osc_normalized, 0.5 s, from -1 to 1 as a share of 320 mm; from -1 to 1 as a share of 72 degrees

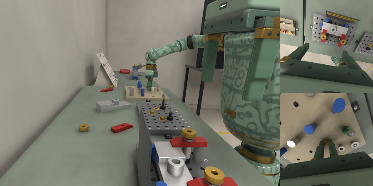R 395 -489 14, 0 0 -100, -38 -92 0, 17. L 420 343 224, -1 -1 -100, 0 -100 1, 110. Base. Camera 582 597 269, -11 -96 -25, -99 10 6

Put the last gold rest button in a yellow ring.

[0.005, 0.057, 0.205, 0.000, 0.000, 0.000, 1.00, 0.000, 0.000, 0.000, 0.000, 0.000, 0.000, -1.00, 0.000, 0.000, 0.000]
